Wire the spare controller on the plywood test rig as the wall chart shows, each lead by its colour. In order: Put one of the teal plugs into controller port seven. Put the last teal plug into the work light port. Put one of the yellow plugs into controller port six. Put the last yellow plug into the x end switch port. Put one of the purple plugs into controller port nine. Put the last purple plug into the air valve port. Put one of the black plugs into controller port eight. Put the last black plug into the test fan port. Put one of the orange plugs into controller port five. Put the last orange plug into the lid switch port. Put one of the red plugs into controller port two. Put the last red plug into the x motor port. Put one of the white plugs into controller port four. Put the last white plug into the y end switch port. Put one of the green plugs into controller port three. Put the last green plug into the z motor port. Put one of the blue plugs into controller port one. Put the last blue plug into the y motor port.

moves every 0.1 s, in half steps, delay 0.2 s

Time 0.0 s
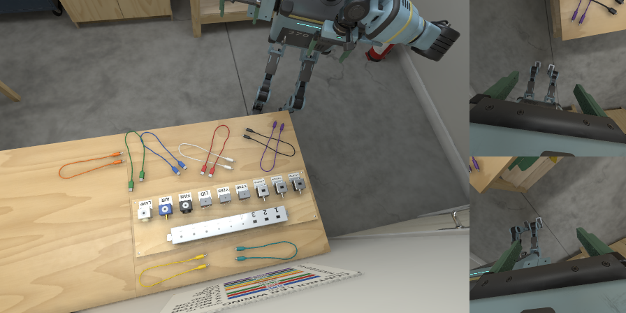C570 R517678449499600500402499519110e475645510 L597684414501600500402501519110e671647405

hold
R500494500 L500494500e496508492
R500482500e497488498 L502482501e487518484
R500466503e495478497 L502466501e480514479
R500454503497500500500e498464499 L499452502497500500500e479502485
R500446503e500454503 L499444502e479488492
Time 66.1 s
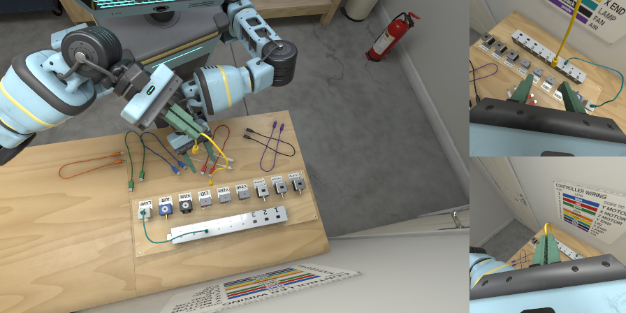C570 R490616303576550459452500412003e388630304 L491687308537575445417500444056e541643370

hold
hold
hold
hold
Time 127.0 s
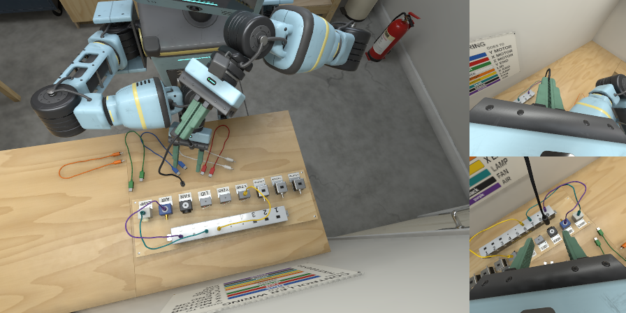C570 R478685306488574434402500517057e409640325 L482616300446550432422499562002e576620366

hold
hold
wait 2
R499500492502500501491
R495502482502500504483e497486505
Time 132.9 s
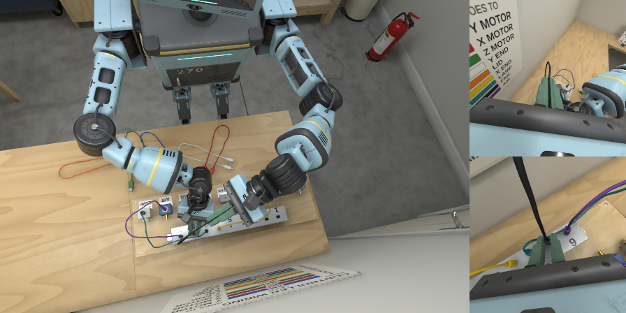C570 R483728260490574434401499515013e419664320 L497663265425550457450500586002e576660351

R500526500
hold
hold
R500514500
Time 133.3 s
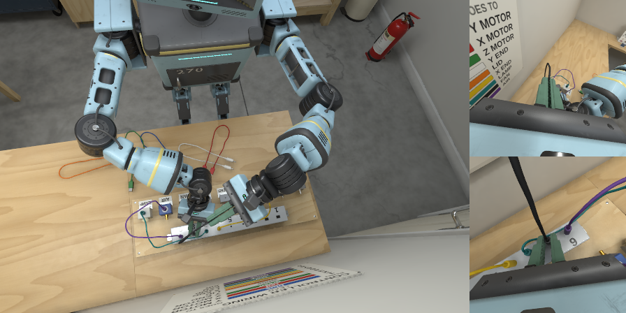C570 R483729260490574434401499515013e420665320 L497663265425550457450500586002e576660351

R500506500502498501500
R500504500
hold
hold
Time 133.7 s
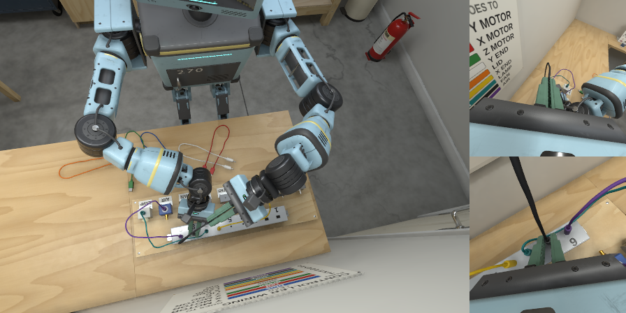C570 R483729260490574434401499514013e419665320 L497663264425550457450500586002e576660351

hold
R500504500502500501518
hold
hold
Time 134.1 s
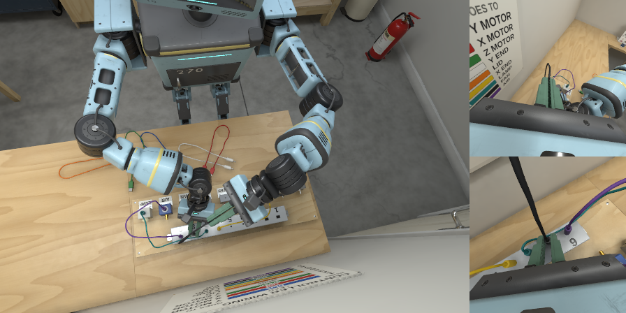C570 R483729260490574434401499514013e419665320 L497663264425550457450500586002e576660351

hold
R500498503
R503490510
R503478519
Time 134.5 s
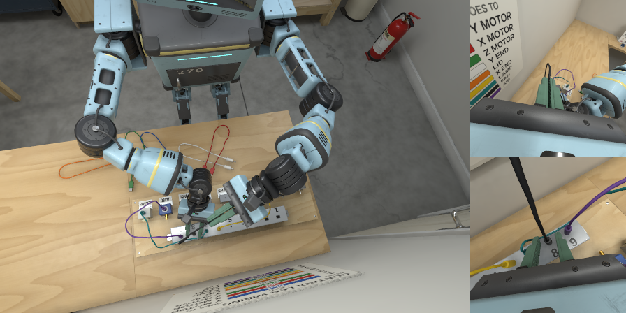C570 R483729260490575434401499514031e419665320 L497663264425550457450500586002e576660351

R505458538e492468501
R508442552e488456504
R510434558503496500500e487456505
R510434558507490500503e481460506
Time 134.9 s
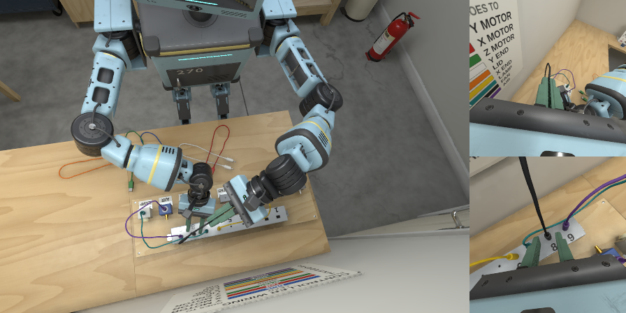C570 R483724264490575434401499514031e418661321 L497663264425550457450500586002e576660351

R513432555512474504500e471454509
R512432550518460505508e462456512
R509424536521450505500e454456517
R503418524519444504508
